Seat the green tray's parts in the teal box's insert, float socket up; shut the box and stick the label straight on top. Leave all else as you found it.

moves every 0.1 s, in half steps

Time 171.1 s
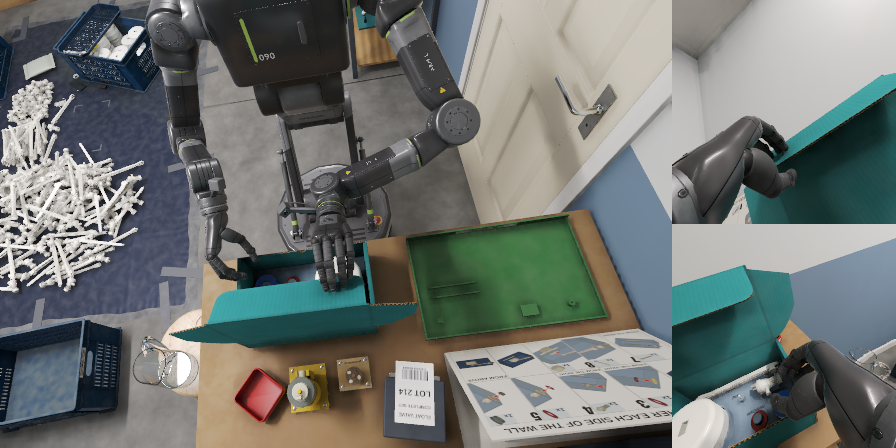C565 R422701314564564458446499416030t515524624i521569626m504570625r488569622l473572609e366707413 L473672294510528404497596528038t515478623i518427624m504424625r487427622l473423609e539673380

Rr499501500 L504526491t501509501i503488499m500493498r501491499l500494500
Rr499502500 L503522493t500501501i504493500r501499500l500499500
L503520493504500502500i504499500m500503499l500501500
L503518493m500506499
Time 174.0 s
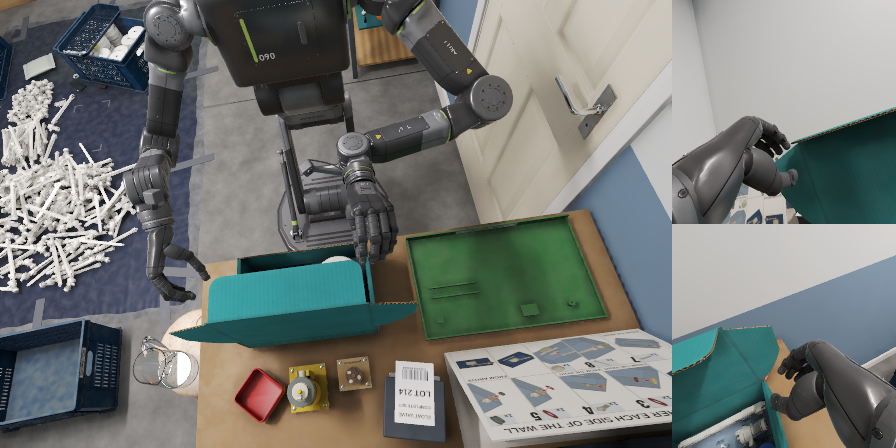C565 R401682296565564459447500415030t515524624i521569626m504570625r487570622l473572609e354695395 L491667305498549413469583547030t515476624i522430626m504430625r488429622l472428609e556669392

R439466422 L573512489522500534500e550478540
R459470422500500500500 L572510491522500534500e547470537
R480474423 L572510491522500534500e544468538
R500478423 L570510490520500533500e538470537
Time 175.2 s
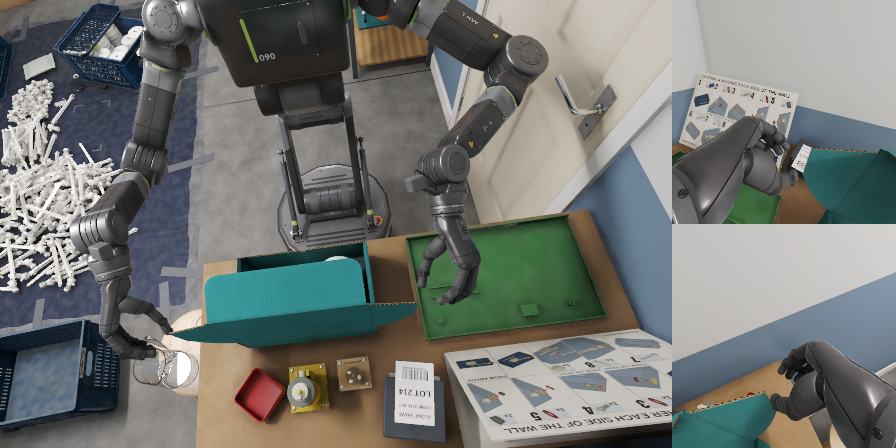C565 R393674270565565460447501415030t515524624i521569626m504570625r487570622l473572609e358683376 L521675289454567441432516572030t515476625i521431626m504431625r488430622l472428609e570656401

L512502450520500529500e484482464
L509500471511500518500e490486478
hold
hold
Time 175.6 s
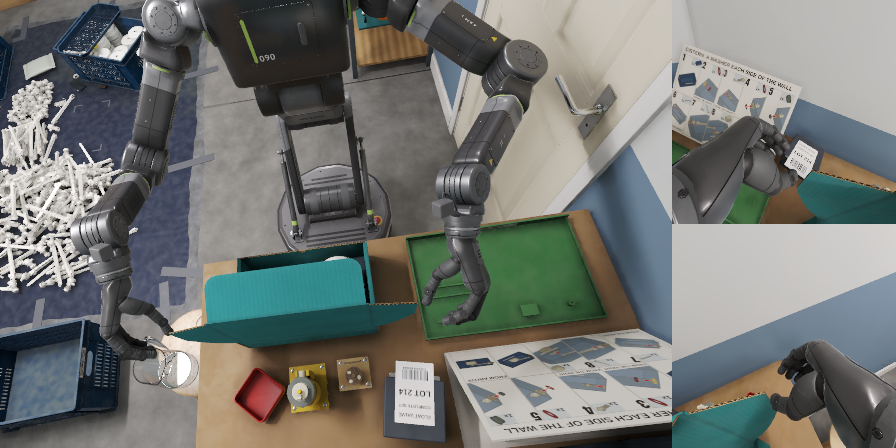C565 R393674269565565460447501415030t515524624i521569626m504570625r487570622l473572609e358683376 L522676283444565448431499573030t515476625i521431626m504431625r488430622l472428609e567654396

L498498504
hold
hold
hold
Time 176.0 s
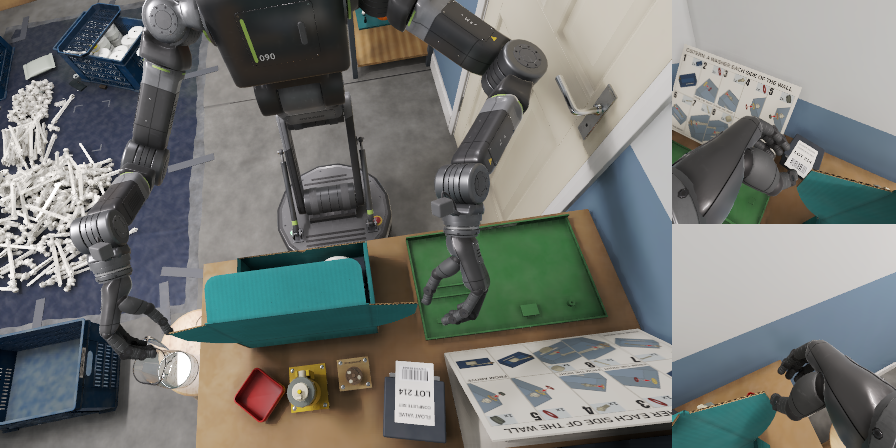C565 R393674270565565460447501415030t515524624i521569626m504570625r487570622l473572609e358683376 L522676283445565448431499572030t515476625i521431626m504431625r488430622l472428609e567654396

R497498501 L497500501
R497498501
hold
hold
R501498503i500499500 L496496505t500499500i500502500r500501500l500501500
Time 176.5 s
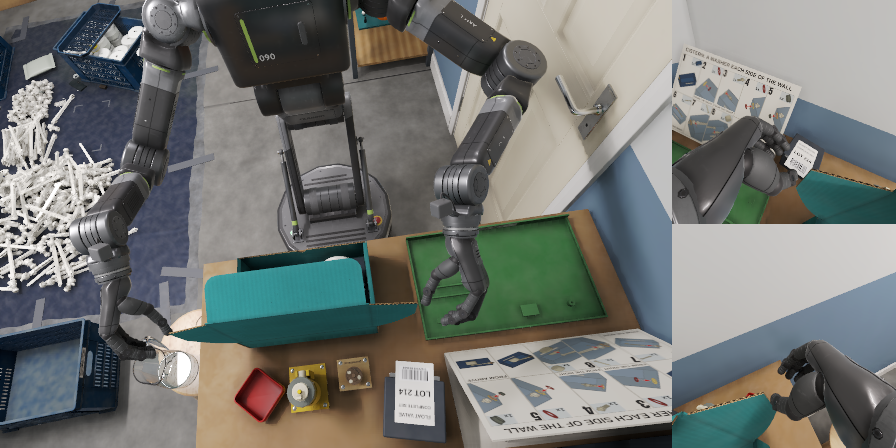C565 R393674269565565460447501415030t515524624i521569626m504570625r487570622l473572609e358683376 L521676283445565448431500572030t515476625i521431626m504431625r488430622l472428609e567654396

R509496513498500499500t500505500i500494500m500495500r500495500l500495500 L483486512499498502500t500495500i500506500m500504501r500505500l500505500
R519494522 L469478519497498503500i500506500
R531494523497500497500i500494500m500495500r500495500l500495500 L457482518t500495500i500507500m500505500r500505500l500505500
R540496518499502497500t500504500i500494500m500495500r500495500l500495500 L451492511497498501500t500495500i500507500m500506500r500505500l500505500
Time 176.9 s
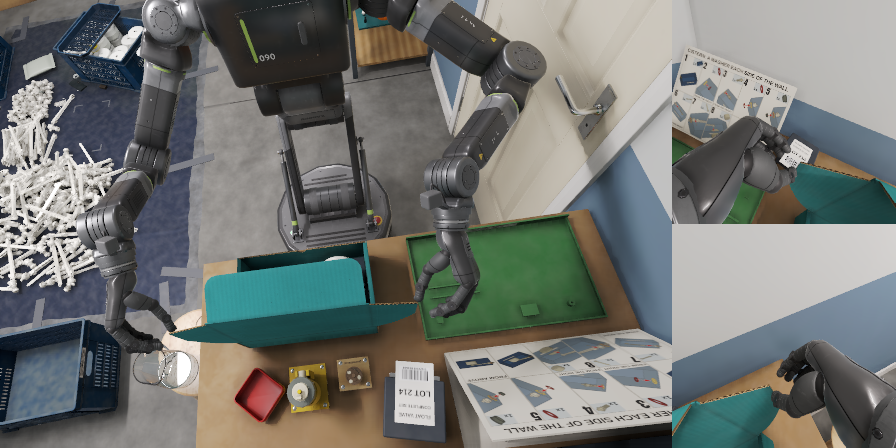C565 R396673272565564459447500415020t515529624i521563626m504565625r487566622l472567609e358685377 L516673285444563446430500572020t515471625i521437626m504435626r488435622l472433609e567655396

R543500513498504499500t500504500i500494500m500495500r500495500l500495500 L452498504499496502500t500496500i500507500m500506500r500505500l500505500
R538498513498506499500t500504500i500494500m500495500r500495500l500495500 L461498504500494500500t500495500i500507500m500506500r500505500l500505500
R525498518499508497500t500504500i500493500m500495500r500495500l500495500 L473498512499490502500t500495500i500507500m500506500r500505500l500505500
R515498525499512497500t500504500i500493500m500501500r500497500l500495500 L480498519497488503500t500495500i500507499m500501499r500505500l501505500e494508495
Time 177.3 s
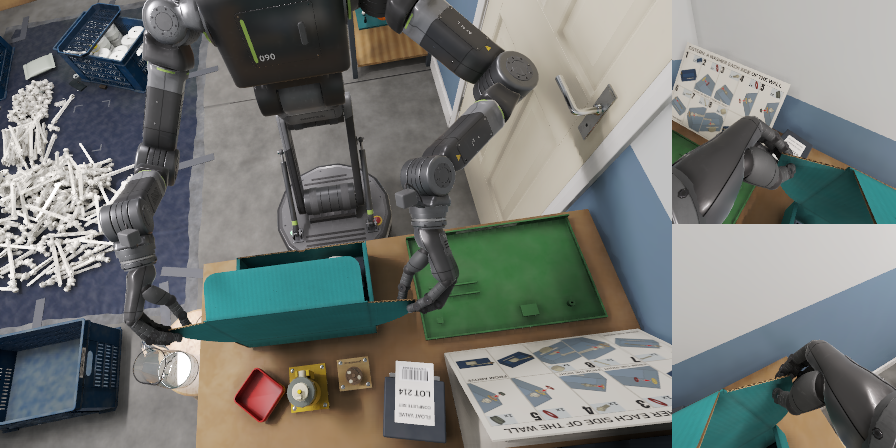C565 R404673274564563456443500418010t515533624i521556626m504560626r487561622l472561609e363688378 L509673286446563443427500569008t515466625i521445626m504441626r488440622l472439609e563657393

R509500528497516497500t500504500i500494499r501499500l500494500 L484500526497484503500t501494498i500505498m500503498r500502499l501507500
R514500531497516497500t500505500l500494500e514522517 L479500528497484503500t502480492i499511495m500506497r500505498l500507500
R521500532496518494500t500506498i499493498m500497499r501497499l500494500e518522517 L472500527496482505500t504468484i499516492m500511495r501508497l500505500
R524500533496520494500t502519492i498486494m500492497r501495498 L469500525496480505500t505467482i499518491m500512494r501509497
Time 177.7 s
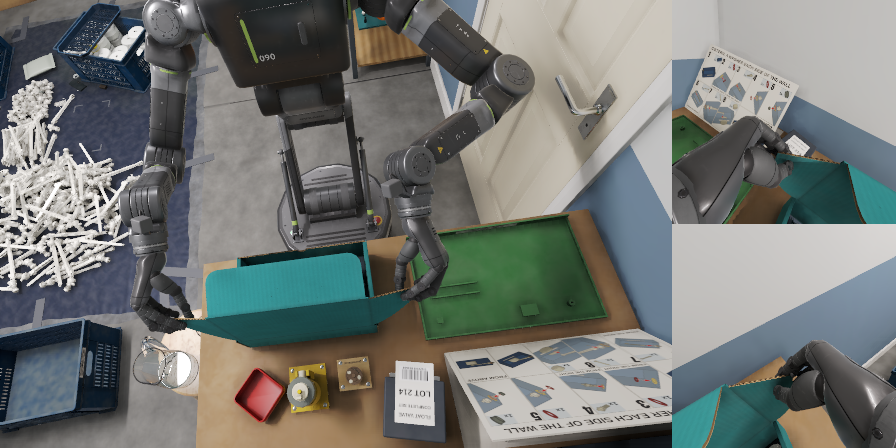C565 R404673280559561447434499425005t515538624i521554626m504562626r487563622l472554609e365692381 L507673290453561436419500559000t514460623i520449625m504442625r487439622l472447609e562660393

R530502536494524493500t504530484i498478490m500488495r501493498 L463500527493478506500i499519490m501513494r502509496l500502500
R528500535494526493500t506532482i498478489m500490496r501493497 L463500529493474506500t506470484i500520490r502508497
R529502537494526493500t506530484i499476489r501495498l501499500 L462502531490472507500t505470484r501505498
R531502538494526495500i498475488 L460502530490474507500m500509496r501502500
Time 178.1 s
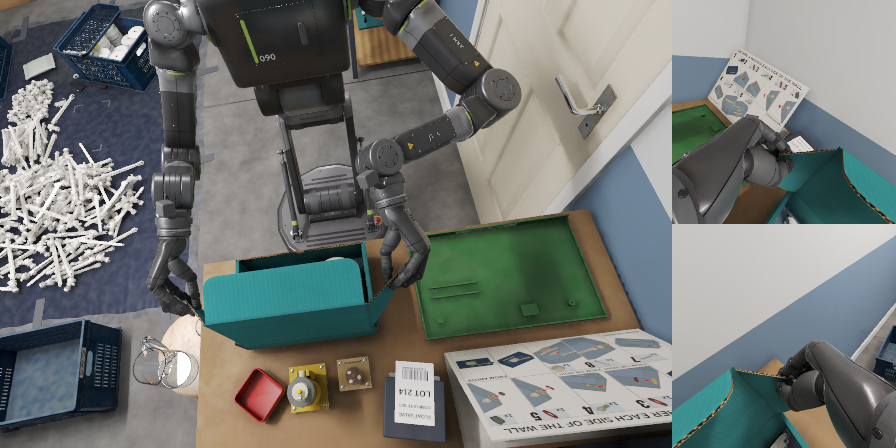C565 R409674286551556435422500438000t515542622i521553626m504556624r488558620l472552609e373698385 L501674296464557426410500544000t516460623i522449625m505445624r488445619l472449609e556665389

R533506539492524494500m501493497r500499500 L457504531489478506500t503468483i497521490l500501500
R534508540490520493500 L459506532489480506500e460524482
R533516544490516493500i497474487r500499500e518520532 L459514536487482505500i497523489
R532522545488512492500e497518536 L460522539487486505500
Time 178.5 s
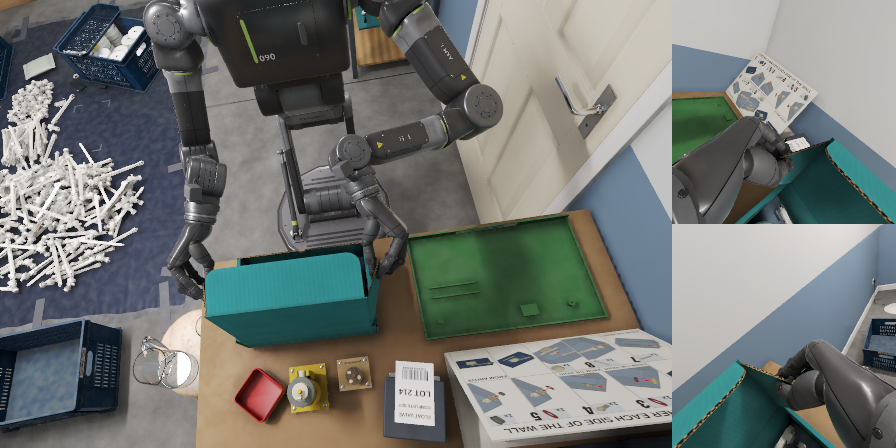C565 R414675293542550424413500451000t516542623i522554627m504554623r488557620l473551609e381703391 L495675302475549417404500529000t516459623i521447626m504447623r488445620l472449609e548671386

R524532548486508492500t503530483m500496498r500498500e486522551 L463532542485492504500e468556518
R520542553486502492500e486528568 L468540547485498504500i497524487m500506498e471574539
R513552552485498493500e483528580 L476550548485500504500e475582559
R511560549487496494500r500498499e492528591 L481558546485502504500e479578570
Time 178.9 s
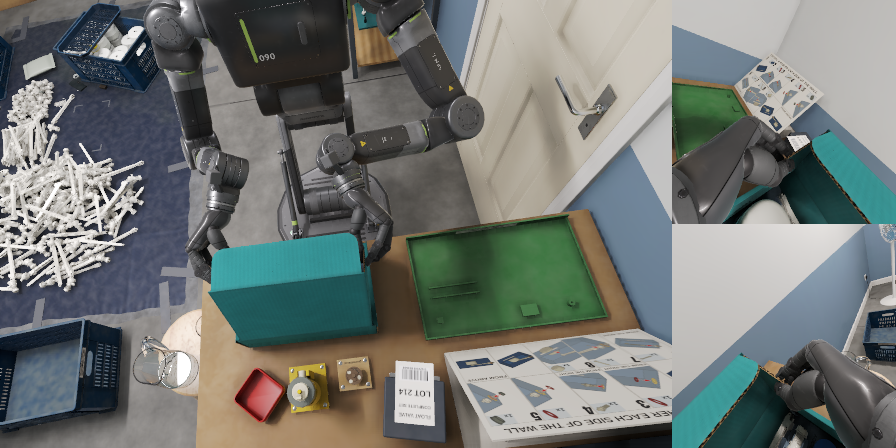C565 R417682302541539417410500456000t517541623i521555627m504554623r488555620l473551609e378708403 L489682310478539411403500524000t517460623i522447626m504448624r488446620l472450609e543683392

R508560541490496493500 L487558538487504505500t502467481i497523489m501504498e485566570
R505560533492496494500 L490556531489504504500e489554568
R504554524493496497500 L492550523492504503500e489544559
R503546517496496498500 L495542515495504502500i497524488e488536550
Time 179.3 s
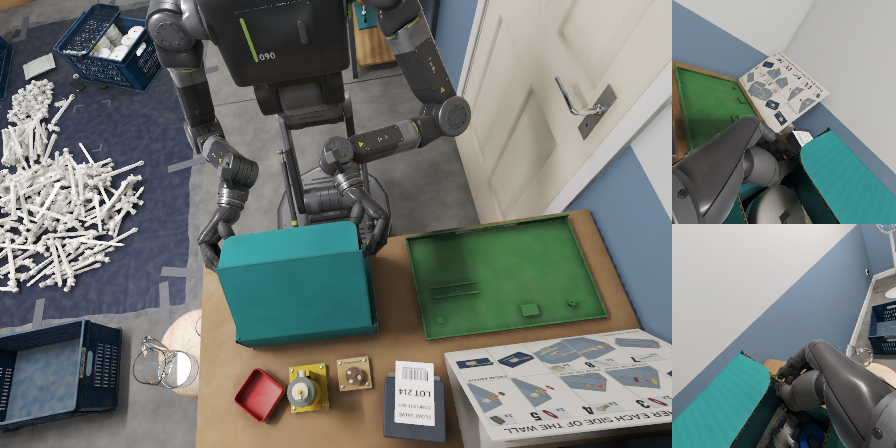C565 R417691310542530414410499456000t516541623i522555627m504554623r488554619l473551609e376711418 L488692317477530408403499524000t516460623i522447626m504447624r488446620l472450609e540695405

R505530509 L495526506498504499500e493520530
R506516501503496499500 Lt503467482i497525487
Rt503530483m500497499
R505508498
hold
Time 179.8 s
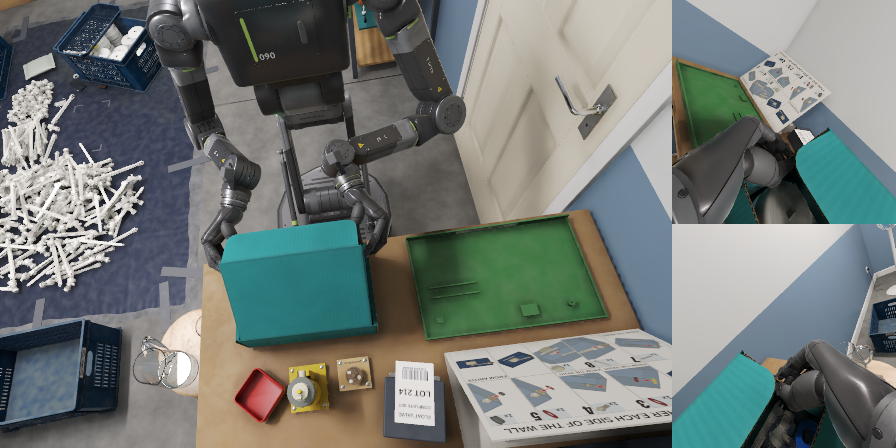C565 R417694311542528414410500456000t516541623i522555627m504554624r488554619l473551609e376711421 L488694318477528407403500524000t516460623i522447626m504447624r488446620l472450609e539697409

Rt501516493i498486495m500498499
R504508500t501500500i500499500m500500499
R506508501t500499500i500501500m500501500r500501500l500501500
R504506502t500499500i500501500m500502500r500502500l500502500
R501504503t499498499i500501499m500503500r500503500l500503500
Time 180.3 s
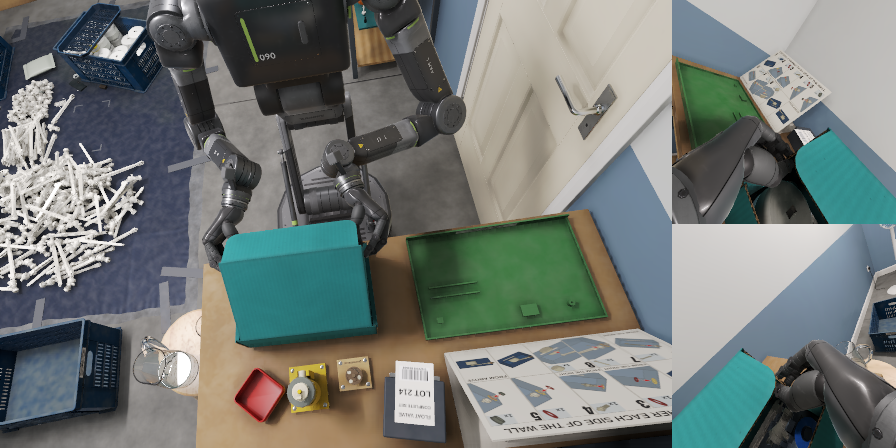C565 R417695311543529415411500455003t517539623i522558628m504556623r488554619l473552609e376711421 L488695318477528407403500524000t516460623i522447626m504447624r488446620l472450609e539698409

Rt499498500i500501499m500503500r500504500l500504500
R498500514t499491501i500511499m500509501r500510501l500511500
R494498537t499490501i499512497m500511501r500511502l500514500
R484496559500498504500t499491501m500511501l500511500
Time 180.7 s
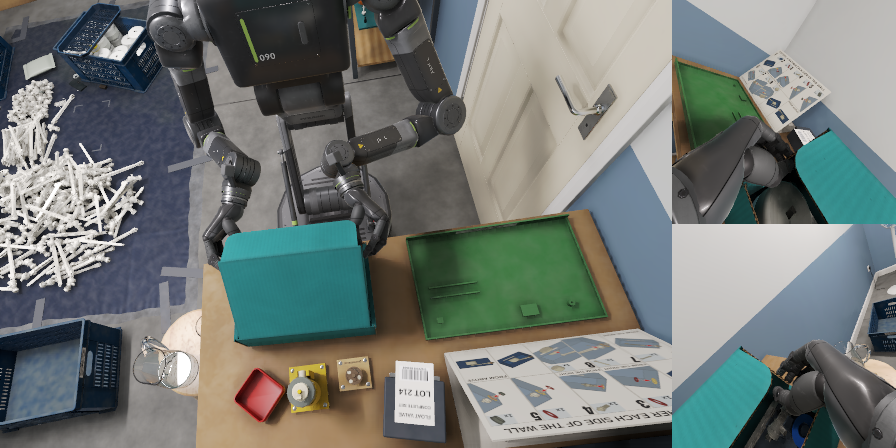C565 R417695315544530415411500454018t515532624i522567626m504564624r488563620l473562609e375711425 L488694318476528407403500525000t516460623i522447626m504447624r488446620l472450609e539698409

R471494564499496511500i499502499m500505501l500508500e449488554 Li497525487m500504499
R459488552502490519500i500497501m500500501
R454480529504486526500i500496501m500497501l500502500
R458468505504486530500t500499500
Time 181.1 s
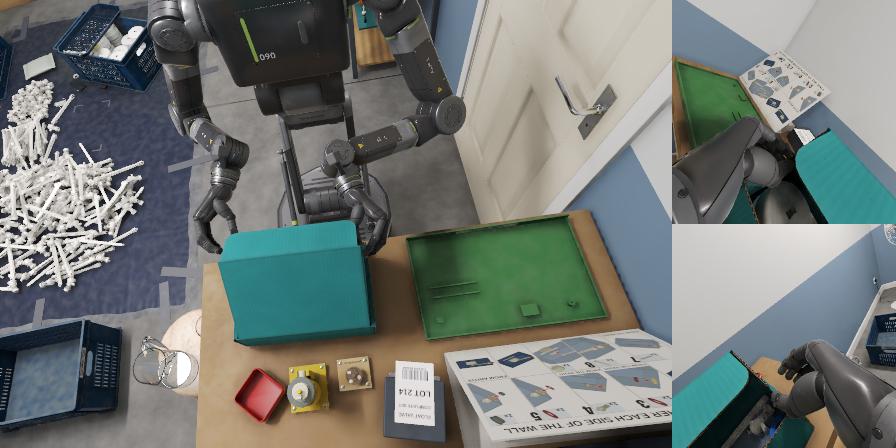C565 R410693325545536418415490449025t515528624i521568626m504568625r488567621l473569609e362707432 L488694318476528407403500525000t516460623i522447626m504447625r488446620l472450609e539697409

R467456485502486534500 L498504499
R473448472502484534500i500499500
R475448469504484535500e433458434
R480450471504484535500e439454432
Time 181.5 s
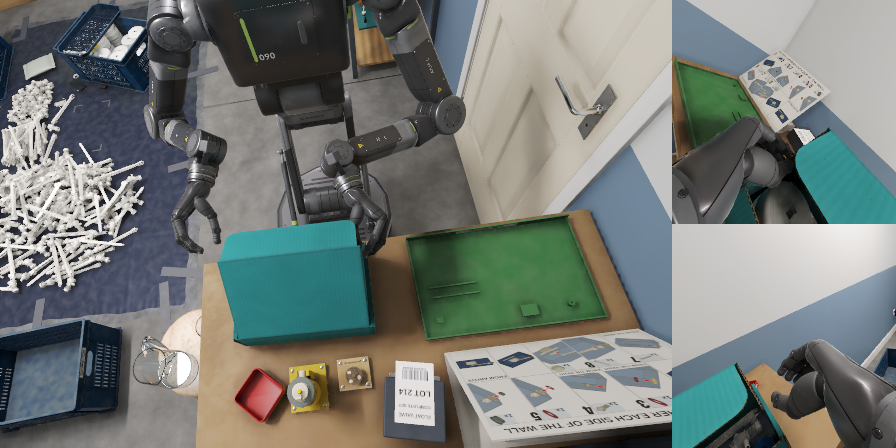C565 R403684321543548424425472440024t515527624i521567626m504567626r488567621l473569609e349700422 L488694318476528407403500525000t516460623i522448626m504447625r488446620l472450609e539697409

R489452475504484535500e450454435
R502452477502484534500e466460436
R514454480502484534500e480464434
R528456482503484537500e495470429
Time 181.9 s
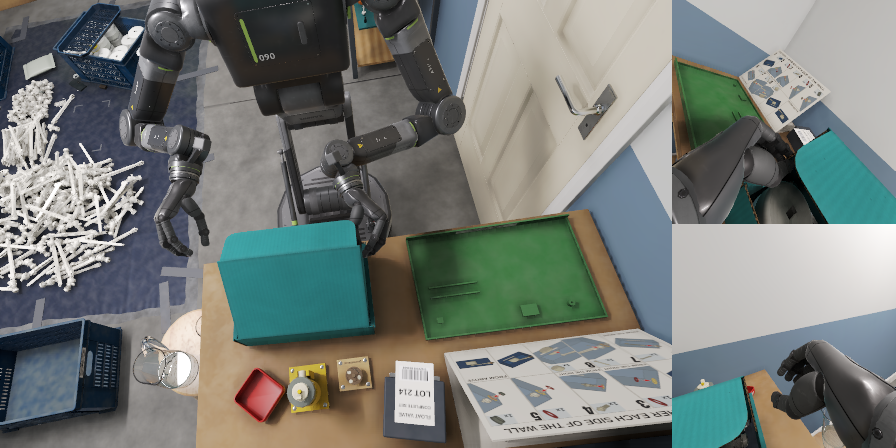C565 R403675317538559429441457432024t515527624i521567626m504567626r488567621l473569609e341692409 L488695318476528407403500525000t516460623i522447626m504447625r488446620l472450609e539698409

R540458485504484535500e511476424
R551460486502484534500e525480421
R556462488502484534500e535482419
R561462491502484534500e541478420
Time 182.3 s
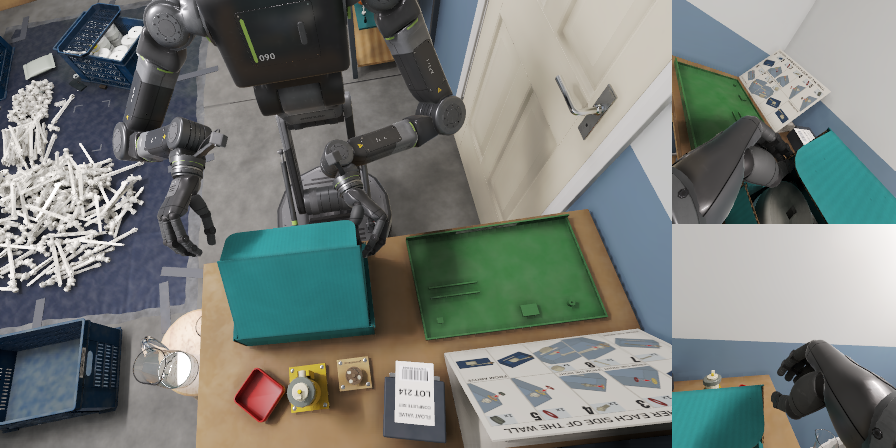C565 R412668314530569434460447425024t515527624i521567626m504567626r488567621l473569609e345688393 L488695318476528407403500525000t516460623i522448626m504447625r488446620l472450609e539698409

R563464492504484535500
R564472494507484534500
R567482498507484532500
R569496503510484531500
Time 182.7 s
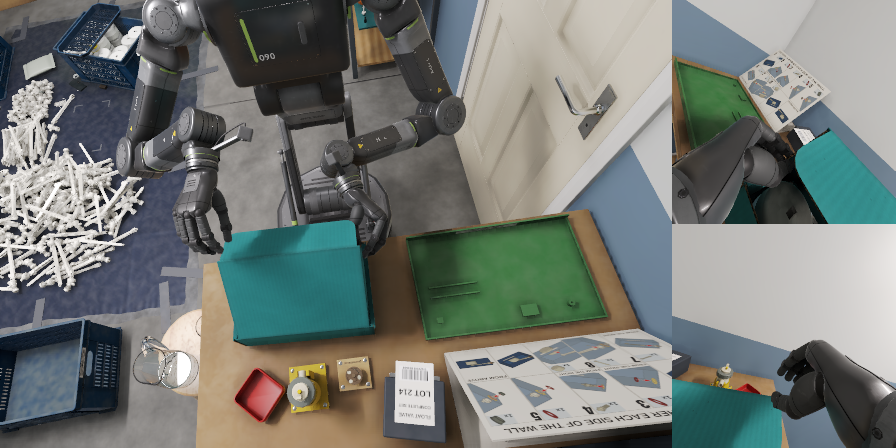C565 R424663313519578440482443420024t515527624i521567626m504567626r488567621l473569609e355683378 L488695318476528407403500525000t516460623i522448626m504447625r488446620l472450609e539698409

R572506506512484532500 Lt504466481i497526486m500503498
R575514510514484533500
R576520513514484531500e562480456
R559518511511486525500
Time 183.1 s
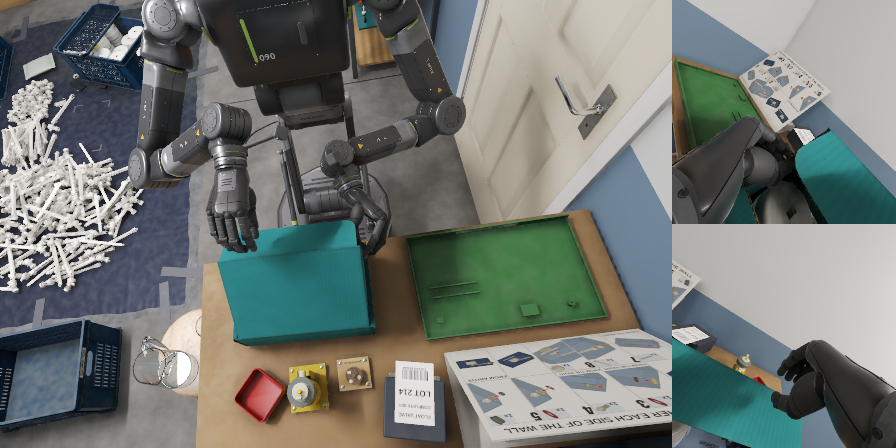C565 R438666315507586449504449414024t515527624i521567626m504567626r488567621l473569609e368680368 L488695318476528407403500525000t516461623i521448626m504447624r488446620l472450609e539698409

R531508505
hold
hold
hold
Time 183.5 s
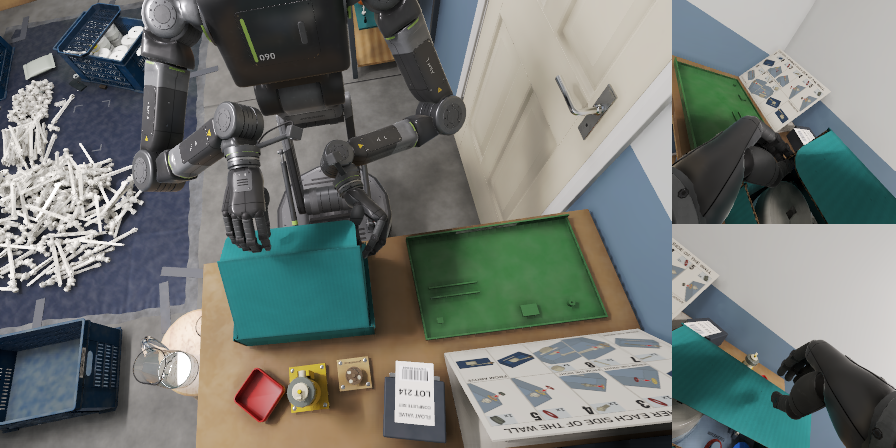C565 R442667316504587451509451413024t515527624i521567626m504567626r488567621l473569609e371679366 L488695318476528407403500525000t516460623i521448626m504447624r488446620l472450609e539697409

R498506499503502499500t500494501i500506500m500506500r500506500l500505500 L499502502t502482492i498514494m500502499
R498514499504504500500t500489501i500511500m500511500r500511500l500511500 Lt500501500i500501500m500501500
R496518498505504498500t500484500i500516500m500516500r500513501l500513500 L498504504i500499500m500499500r500499500l500499500
R496514498t500482500i500517500m500517500r500515501l500516499 L499502506t500501500i501498500m500498500r500498500l500498500
